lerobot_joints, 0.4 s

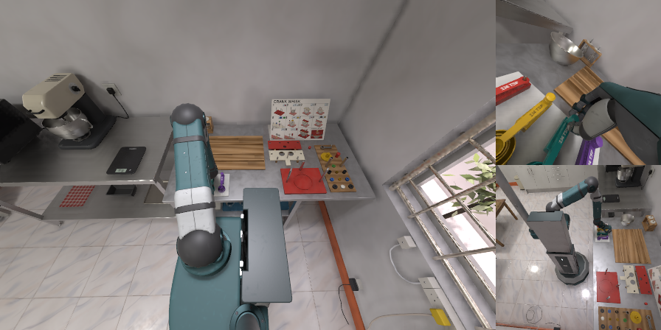R joints 80 58 118 -37 6, 165 -483 60, 7 -5 -100, 10 -99 6, 9, tips 16 33 124, 25 57 126, 6 57 125. Torso joints 779. Base. Head -90 53. Camera -61 100 922, 0 -60 -80, -100 0 0
{"j1.pos": 79.9, "j2.pos": 58.1, "j3.pos": 118.3, "j4.pos": -37.0, "j5.pos": 5.7, "grip.pos": 9, "thumb_x.pos": 15.5, "thumb_y.pos": 33.2, "thumb_z.pos": 124.1, "index_x.pos": 25.0, "index_y.pos": 57.0, "index_z.pos": 125.7, "middle_x.pos": 5.5, "middle_y.pos": 56.7, "middle_z.pos": 125.0, "t1.pos": 778.9, "forward.pos": 0.0, "left.pos": 0.0, "turn_left.pos": 0.0, "pan.pos": -90.1, "tilt.pos": 53.0}

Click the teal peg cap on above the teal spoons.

{"j1.pos": 79.9, "j2.pos": 57.5, "j3.pos": 118.8, "j4.pos": -36.8, "j5.pos": 5.7, "grip.pos": 0, "thumb_x.pos": 19.5, "thumb_y.pos": 63.8, "thumb_z.pos": 110.2, "index_x.pos": 20.6, "index_y.pos": 40.1, "index_z.pos": 118.7, "middle_x.pos": 5.1, "middle_y.pos": 42.7, "middle_z.pos": 117.9, "t1.pos": 778.5, "forward.pos": -0.2, "left.pos": 0.0, "turn_left.pos": 0.0, "pan.pos": -90.1, "tilt.pos": 53.0}
